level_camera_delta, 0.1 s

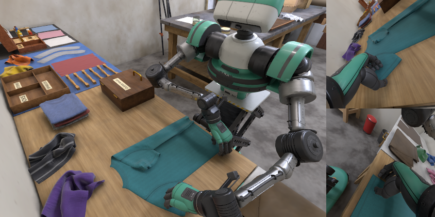R 245 625 514, -3 100 6, 65 7 -76, 34, tips 15 22 124, 21 70 125, 4 72 125, -12 73 122, -28 74 109. L 65 623 271, -5 100 5, 78 8 -63, 40, tips 15 -20 124, 21 -74 125, 4 -74 126, -12 -74 122, -28 -77 109. Base. Camera 641, 0 63 78, 100 0 0

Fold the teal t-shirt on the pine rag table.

R500502501501500501503t500501500i500505501m499501501r500500500l500500500 L500504500500500500501t500500500i500501500m500500500r500500500l500500500
